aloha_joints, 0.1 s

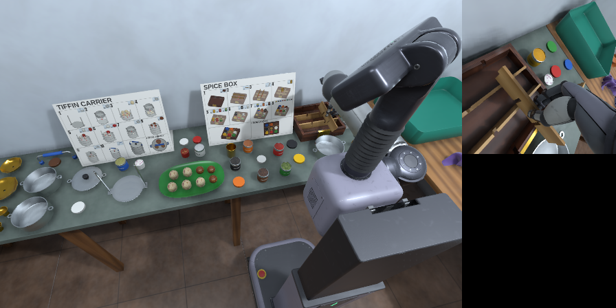R joints 109 -17 -44 75 43 -49 56, 555 -277 98, -1 37 -93, 1 -93 -37, 1, tips 13 32 105, 19 47 105, 6 46 106, -8 36 47. Torso joints 755. Base. Camera -223 339 916, 62 -11 -78, -20 -98 -2
[1.901, -0.289, -0.761, 1.317, 0.744, -0.860, 0.984, 0.02, 0.013, 0.032, 0.105, 0.019, 0.047, 0.105, 0.006, 0.046, 0.106, -0.008, 0.036, 0.047, 0.755, 0.000, 0.000, 0.000]

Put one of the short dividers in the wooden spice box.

[1.914, -0.294, -0.758, 1.339, 0.748, -0.851, 0.973, 0.00, 0.013, 0.045, 0.100, 0.018, 0.040, 0.102, 0.004, 0.039, 0.102, -0.008, 0.036, 0.046, 0.755, 0.035, -0.001, -0.002]
